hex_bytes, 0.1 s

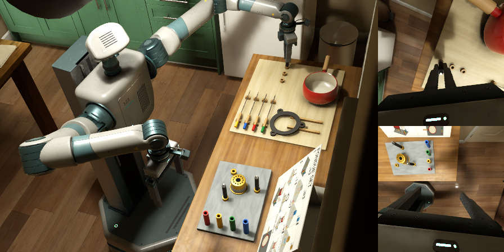R -227 1247 878, 0 100 0, -48 0 -88, 128. L 278 1516 1762, 0 100 0, 16 0 -99, 15. Base. Camera 1588, -10 74 67, 99 13 0

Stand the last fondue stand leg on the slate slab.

80080080080080080000080380B77E800800800FF3800800800
